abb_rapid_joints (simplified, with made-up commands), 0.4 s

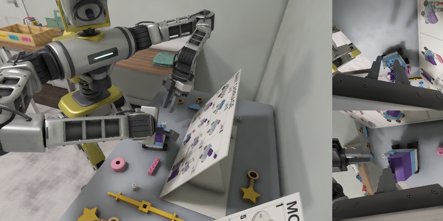R joints 94 33 -105 99 -39 58 11, 352 12 115, -43 63 -64, 37 -53 -76, 0. L joints 110 61 -115 133 -74 57 -35, 306 130 104, -6 -42 -91, 99 -17 1, 30. Torso joints 309. Base. Camera 744 -332 574, -55 57 -61, 72 70 0
T_ROB_R: MoveAbsJ [93.7,32.8,-104.6,99.4,-38.6,57.7,10.7], v10, fine, tool0;
T_ROB_R: g_MoveTo 0.0;
T_ROB_L: MoveAbsJ [110.3,61.4,-114.6,133.4,-73.7,57.3,-35.5], v10, fine, tool0;
T_ROB_L: g_MoveTo 30.4;
Set_torso [308.7];
Set_base [0.0,0.0,0.0];

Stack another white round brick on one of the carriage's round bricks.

T_ROB_R: MoveAbsJ [93.6,32.8,-104.7,99.4,-38.7,57.6,10.7], v10, fine, tool0;
T_ROB_L: MoveAbsJ [110.9,78.0,-114.6,127.0,-71.4,70.4,-54.9], v300, fine, tool0;
Set_base [-0.2,0.0,0.0];
